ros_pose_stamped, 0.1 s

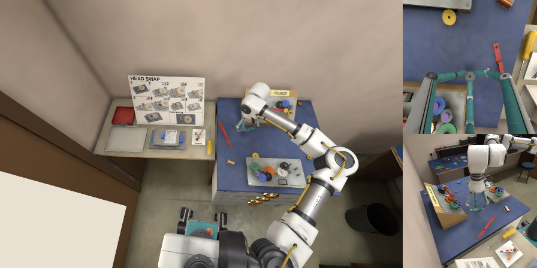R 631 -167 57, 0 0 -100, 35 94 0, 21, tips 0 -16 199, 15 9 199, -15 9 199. Base. Camera 113 4 908, 47 6 -88, 13 -99 0
pose: {position: {x: 0.6310, y: -0.1674, z: 0.0574}, orientation: {x: 0.180, y: 0.984, z: -0.001, w: 0.001}}
gripper: {position: 0.0211}
thumb: {thumb_x: 0.0000, thumb_y: -0.0163, thumb_z: 0.1990}
index: {index_x: 0.0146, index_y: 0.0090, index_z: 0.1994}
middle: {middle_x: -0.0152, middle_y: 0.0087, middle_z: 0.1991}
base: {forward: 0.0000, left: 0.0000, turn_left: 0.000}

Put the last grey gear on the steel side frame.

pose: {position: {x: 0.5909, y: -0.2246, z: 0.0641}, orientation: {x: 0.137, y: 0.991, z: -0.001, w: 0.001}}
gripper: {position: 0.0065}
thumb: {thumb_x: 0.0000, thumb_y: -0.0056, thumb_z: 0.1960}
index: {index_x: 0.0008, index_y: 0.0002, index_z: 0.1940}
middle: {middle_x: -0.0009, middle_y: 0.0005, middle_z: 0.1939}
base: {forward: -0.0001, left: 0.0000, turn_left: 0.000}
